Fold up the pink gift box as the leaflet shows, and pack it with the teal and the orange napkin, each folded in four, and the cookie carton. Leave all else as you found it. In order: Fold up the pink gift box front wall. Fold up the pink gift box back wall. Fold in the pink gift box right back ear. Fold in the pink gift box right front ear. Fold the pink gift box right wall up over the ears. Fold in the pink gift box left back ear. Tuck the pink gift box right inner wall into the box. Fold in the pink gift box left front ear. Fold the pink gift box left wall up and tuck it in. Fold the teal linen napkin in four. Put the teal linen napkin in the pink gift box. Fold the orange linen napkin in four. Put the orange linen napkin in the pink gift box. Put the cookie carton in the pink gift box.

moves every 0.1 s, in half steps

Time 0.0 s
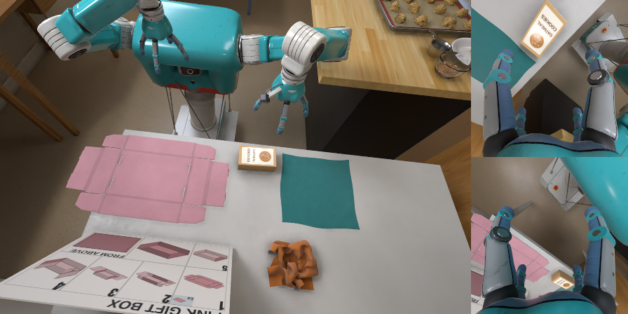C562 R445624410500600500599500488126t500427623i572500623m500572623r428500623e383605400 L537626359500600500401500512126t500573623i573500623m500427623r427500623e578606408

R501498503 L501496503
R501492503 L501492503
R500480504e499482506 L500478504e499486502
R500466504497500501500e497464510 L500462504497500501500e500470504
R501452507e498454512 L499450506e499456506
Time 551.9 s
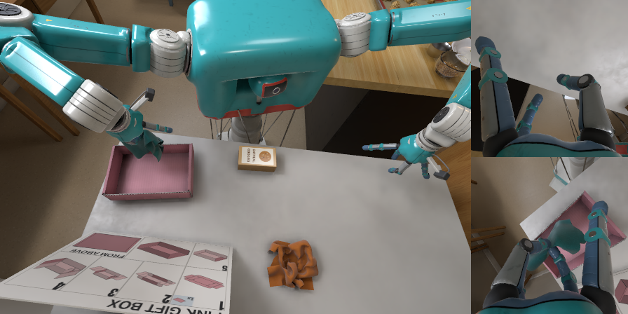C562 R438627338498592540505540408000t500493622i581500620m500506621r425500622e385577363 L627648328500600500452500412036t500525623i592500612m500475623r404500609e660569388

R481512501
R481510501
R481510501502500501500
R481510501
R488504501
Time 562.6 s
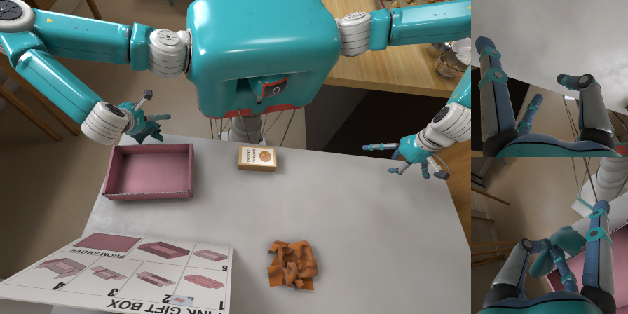C562 R433638358496575566505566425000t500493622i583500619m500506621r425500622e383578369 L627648328500600500452500412036t500525623i592500612m500475623r404500609e660569388

R501518485491500500500
R501518482491500500500
R501516480491500500500
R501516478489500499500
R502514476488500498500
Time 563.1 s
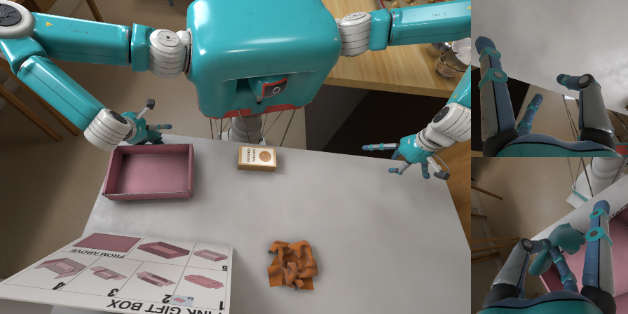C562 R433643353496580560505560420000t500493622i583500619m500506621r425500622e383579366 L627648328500600500452500412036t500525623i592500612m500475623r404500609e660569388

R502514476487500500500
R500514475487500500500
R501514473485500499500
R502514476485500499500
R502516476485500499500
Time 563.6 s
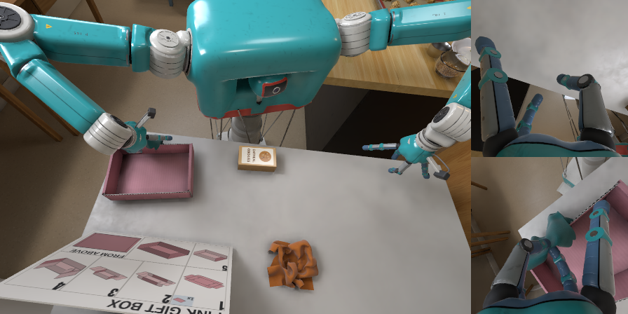C562 R433649345497587549505549413000t500493622i583500619m500506621r425500622e383579364 L627648328500600500452500412036t500525623i592500612m500475623r404500609e660569388

R501516478485500499500
R500516479484500500500
R501518480484500500500
R501518480485500499500
R501518480485500499500
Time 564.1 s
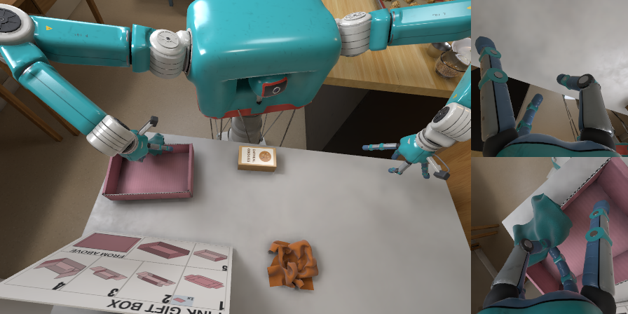C562 R434654339498593536506536407000t500493622i583500619m500506621r425500622e384579363 L627648328500600500452500412036t500525623i592500612m500475623r404500609e660569388

R501518482485502499500
R501510489
R499500497496500500500
hold
hold
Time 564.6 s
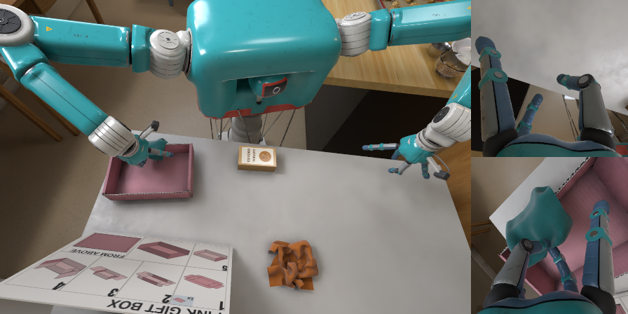C562 R434657336498596529505529404000t500493622i583500619m500506621r425500622e383580364 L627648328500600500452500412036t500525623i592500612m500475623r404500609e660569388

hold
hold
hold
hold
hold
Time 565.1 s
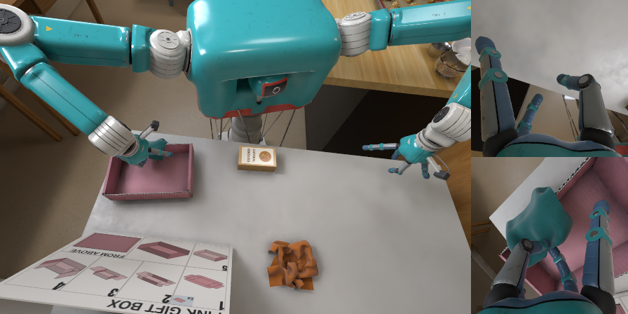C562 R434657336498596529505529404000t500493622i583500619m500506621r425500622e383580364 L627648328500600500452500412036t500525623i592500612m500475623r404500609e660569388

hold
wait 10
R501508489494500499500
R502518479487500500500
R503520474484500500500
R502520476485500499500
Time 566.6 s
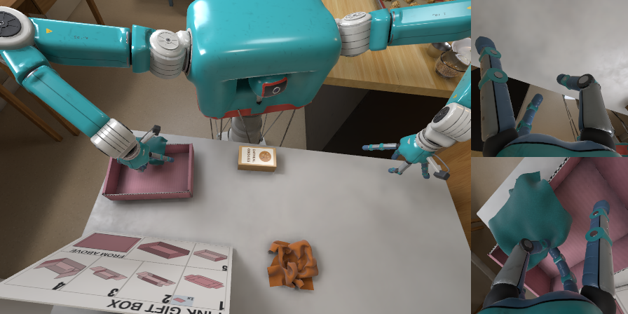C562 R434661332499598522505522403000t500493622i583500619m500506621r425500622e384580362 L627648328500600500452500412036t500525623i592500612m500475623r404500609e660569388

R502518476485500499500
R501516478485500499500
R501514478485500499500
R501510480487500500500
R501508480488500501500
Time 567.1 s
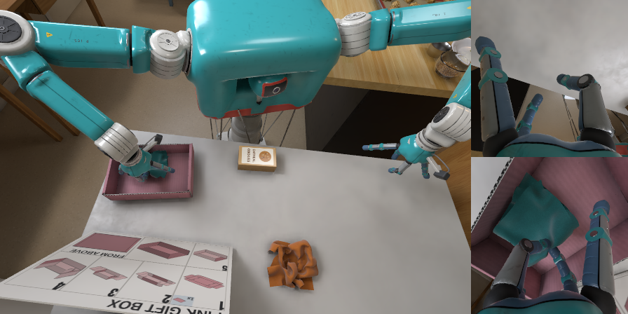C562 R435666325500600509506509401000t500493622i583500619m500506621r425500622e384581361 L627648328500600500452500412036t500525623i592500612m500475623r404500609e660569388

R501506482488500501500
R500504484489500499500
R500502487492500498500
R499500488494500499500
R501500489
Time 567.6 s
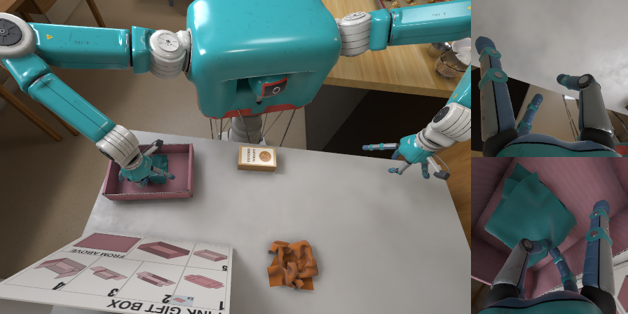C562 R435668321500600500506500400000t500493622i583500619m500506621r425500622e384582360 L627648328500600500452500412036t500525623i592500612m500475623r404500609e660569388

R500500491497500501500
R499498493
R501498494500500500500
R501496494
hold
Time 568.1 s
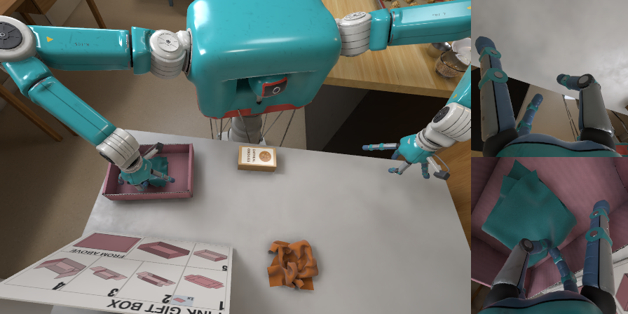C562 R435668318500600500506500400000t500493622i583500619m500506621r425500622e384582358 L627648328500600500452500412036t500525623i592500612m500475623r404500609e660569388

hold
hold
hold
R501502503t500510494i503500498m500486491r498500499
R500504504t500503497i507500495m500495496r490500494
R500504504t500494500i511500491m500505500r484500490
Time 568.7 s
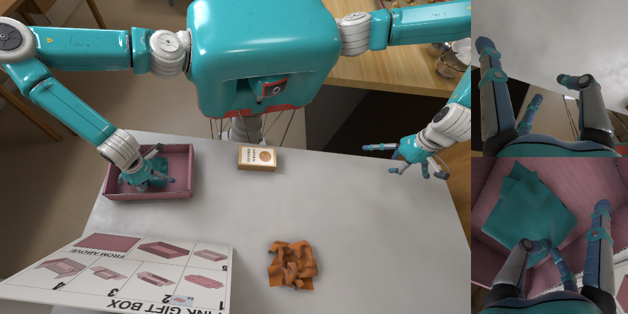C562 R435669319500600500506500400000t500493622i585500617m500507621r420500620e384582358 L627648328500600500452500412036t500525623i592500612m500475623r404500609e660569388

R500502504t500492501m500509502r487500492
R500498504t500491502m500510503r489500492
R498494504t500495501i505500496m500506502r493500495
R499486502r495500496
R500480500r497500498
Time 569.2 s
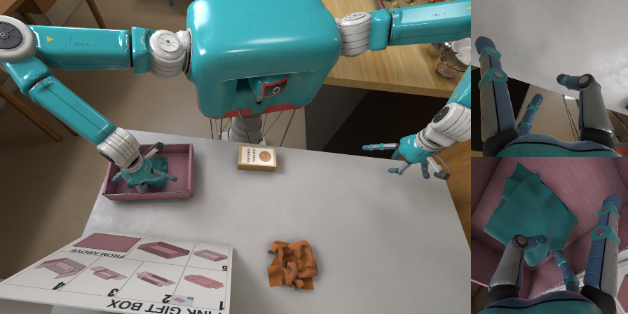C562 R435668319500600500506500400018t500484623i591500613m500515623r406500610e384582358 L627648328500600500452500412036t500525623i592500612m500475623r404500609e660569388

R501474498i503500497r498500498
R500470496t500501500i503500497
R499464493i503500497r499500499
R502456492
R506450494
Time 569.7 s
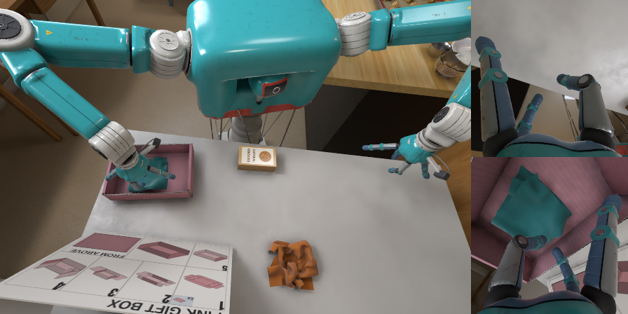C562 R435659317500600500506500400017t500485623i591500613m500515623r404500608e384580361 L627648328500600500452500412036t500525623i592500612m500475623r404500609e660569388

R510448499
R518444501
R526440503
R537438504
R546440504
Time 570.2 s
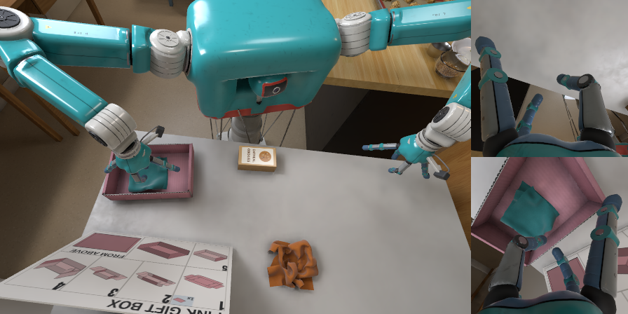C562 R442644317500600499506499400017t500485623i591500613m500515623r404500608e385578360 L627648328500600500452500412036t500525623i592500612m500475623r404500609e660569388

R557444503
R562452504e524486451
R541470504
hold
hold
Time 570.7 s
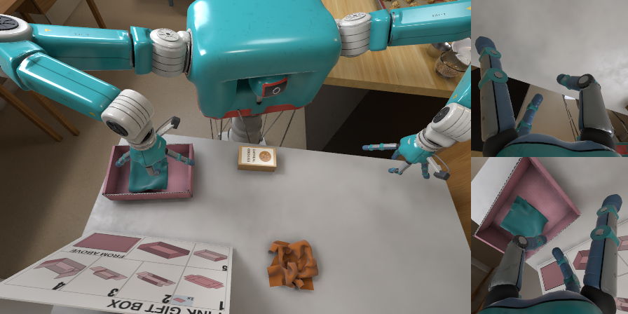C562 R452637318500600499506500400017t500485623i591500613m500515623r404500608e389576352 L627648328500600500452500412036t500525623i592500612m500475623r404500609e660569388

R499498502501500498500
hold
R503496499t500495500m500504500 L499496502499500502500t500497500m500503500
R518496492500492500500t500491500m500508500 L494494499500494509500t500497499i504500497m500504499
R537496486500484500500m500508500 L488492496499488518500t500498500m500502500
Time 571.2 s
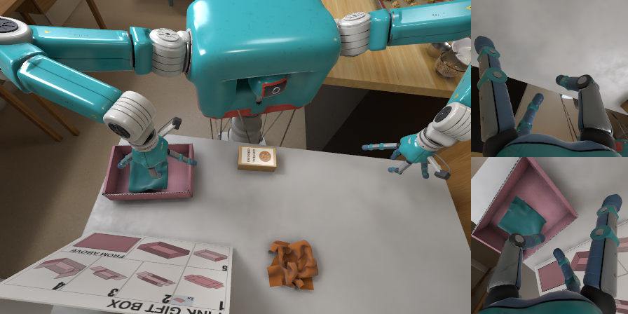C562 R455637317500600500510500400027t500479623i591500613m500520623r404500608e390576350 L626647328495600500455498411032t500522622i594500611m500477623r404500609e660569389

R546498482500482500500 L488492493501486523500t500497499m500505498r501500501
R546498482500482500500 L488490493501486523500t500492497i499500500m500511495r504500503
R544496481500480500500 L487490495499486522500t500499500i501500499m500502500r501500500
R544496481500480500500 L487490495499486522500t500496499i498500502m500506498r502500502
R546496482498482499500 L488490493501486523500t500505502i502500498m500494503r497500498
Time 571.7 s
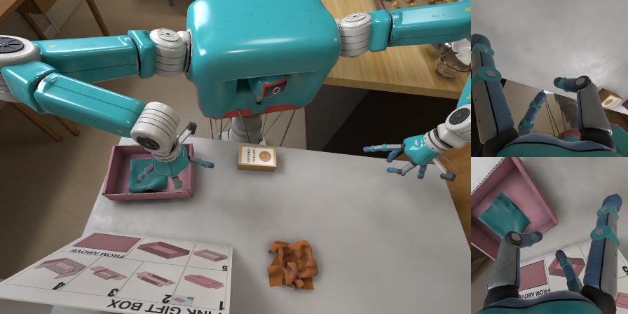C562 R467637311500600500527501404034t500476623i591500613m500524623r404500608e399576336 L622646326474597499468490406020t500518621i595500610m500484620r405500610e662571391

R545496483498482499500 L486490492499486522500
R543496482500482500500 L485490494499486522500t500504502
R544498481500482500500 L486492497499488522500
R545498479500480500500 L487492495499486522500i502500498
R545500479498480499500e540498467 L487492495501486523500i502500498
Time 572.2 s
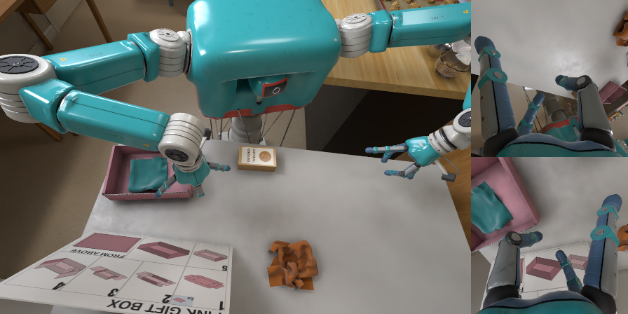C562 R479637306500600501544501410034t500476623i591500613m500524623r404500608e409576325 L618644324455589494483485403030t500522623i592500612m500479623r404500609e663574393

R545502479498482499500 L487490495501486523500i502500498
R545506476500482500500 L487490495499486522500i504500496
R545508474500482500500 L485490494499486522500
R545510474500482500500 L487492495499486522500
R546510473500482500500 L487492495499486522500
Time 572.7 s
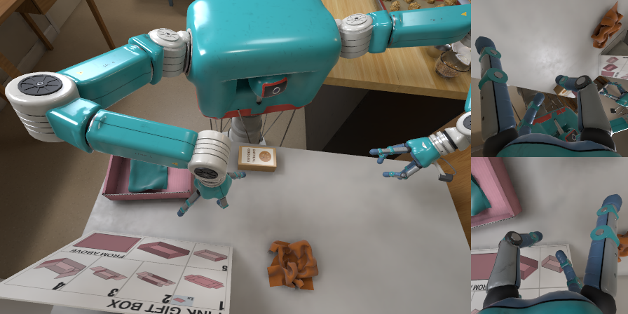C562 R492640299500600501558501419034t500476623i591500613m500524623r404500608e421578317 L614642322439578487500483401030t500522623i592500612m500478623r404500609e665577396

R545510472498484499500 L487492495501486523500
R545510472498484499500 L484490496501488523500
R544510474500482500500 L485490494499488522500
R545508474500482500500 L487492495499486522500
R546508473498482499500 L486492497499486522500
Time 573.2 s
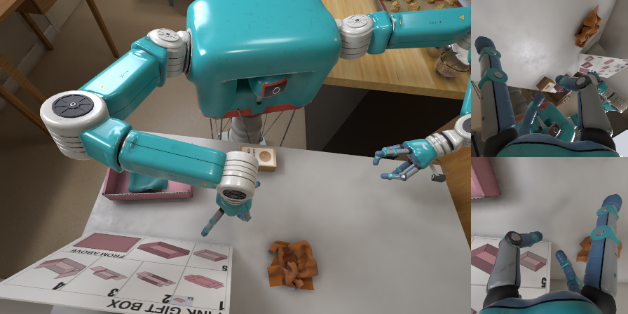C562 R503643291500600501570501428034t500476623i591500613m500524623r404500608e434582310 L610641320427565480514485402030t500522623i592500612m500478623r404500609e666580397

R546510473498482499500 L486490497499486522500
R545510472498482499500 L484492496501486523500
R541510474500482500500e547510489 L485492494501486523500
R540512476500484500500e545508492 L485490494499486522500i502500498e503506504
R534512480498488499500 L486490497499486522500
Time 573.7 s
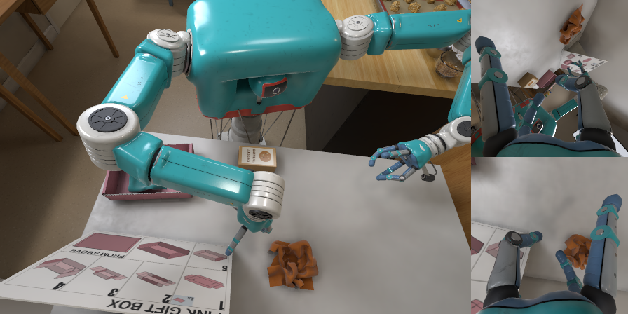C562 R516647283500600501581500442034t500476623i591500613m500524623r404500608e447585307 L606639318418547468531490405030t500522623i592500612m500478623r404500609e667582399

R527514483498492499500 L486492497499486522500i504500496
R521516486 L484492496499486522500
R521516486500498500500 L485492494499486522500
R518516487500496500500 L484490496501486523500
R517518489498496499500 L486492497500488521500
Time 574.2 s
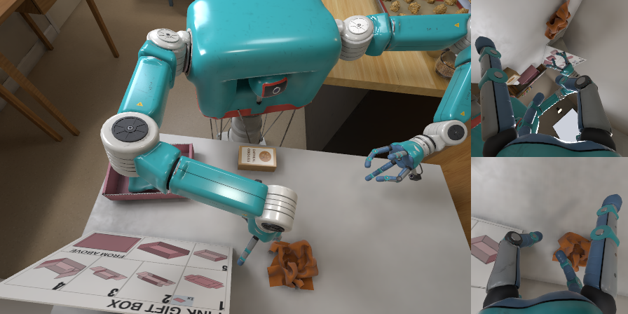C562 R522652279500600501584500445034t500476623i591500613m500524623r404500608e455589305 L602637316414529457544499410030t500522623i592500612m500478623r404500609e668586400

R518516487498496499500 L492494498500492513500
R520516488
R518518487500496500500 L499496502
R516516488
R510508494
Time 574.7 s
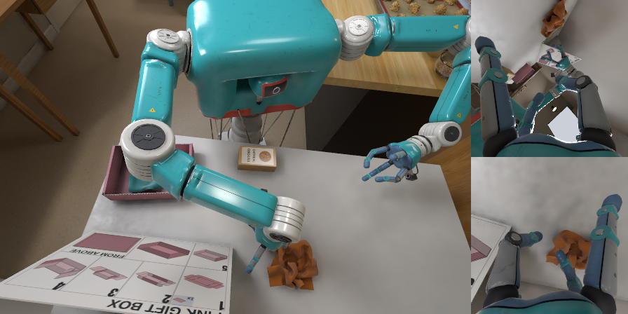C562 R526658275500600501585500448034t500476623i591500613m500524623r404500608e461594305 L601637316414526455546501411030t500522623i592500612m500478623r404500609e668587400

hold
hold
hold
hold
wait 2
R500494500
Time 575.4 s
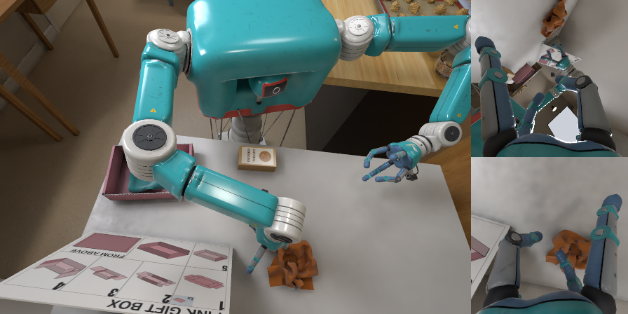C562 R527658275500600500585500448034t500476623i591500613m500524623r404500608e462594305 L601637316414526455546501411030t500522623i592500612m500478623r404500609e668587400

hold
hold
R501496503
R499498502t500503500i505500496m500496500
R499502493499498502500t500504500m500495500
R499508486m500495500
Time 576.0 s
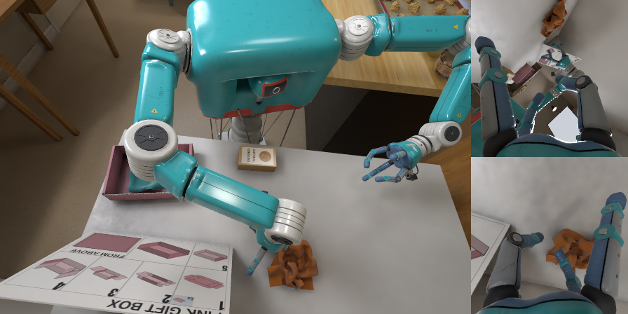C562 R527658274500600500586500448028t500479623i594500610m500521623r404500608e463594305 L601637316414526455546500411030t500522623i592500612m500478623r404500609e668587400

R501512482500498500500t500504501m500495500
R501512482t500504501
R501512482500498500500t500503499m500494498r501500501
R501512482t500502500m500499500r500500501
R501512482498498499500t500501500
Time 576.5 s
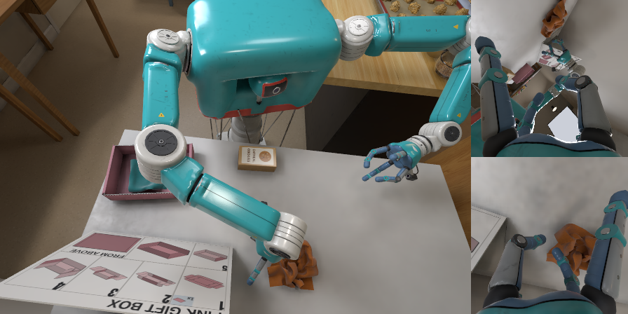C562 R527663268500600500586500449018t500484623i596500609m500515623r403500608e466598305 L601637316414526455546501411030t500522623i592500612m500478623r404500609e668587400

R500510484498498499500
R498510483500498500500
R500512484r499500499
R501512489r498500498
R500510496
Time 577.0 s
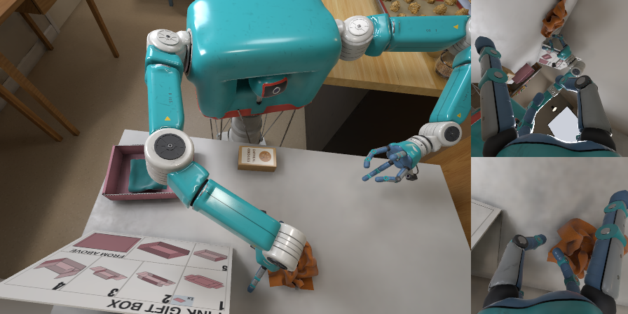C562 R527667265500600501587500451019t500484623i596500609m500516623r405500610e469601306 L601637316414526455546501411030t500522623i592500612m500478623r404500609e668587400

R498510499
R499512502
R499514502
R500512500
R500512500
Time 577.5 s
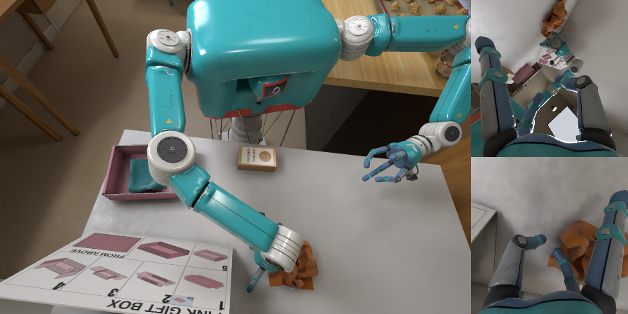C562 R527671264500600500587500451019t500484623i596500609m500516623r406500610e470604306 L601637316414526455546501411030t500522623i592500612m500478623r404500609e668587400

R499510502
R500508504
R502506505
R503506506
R503504506e502496501
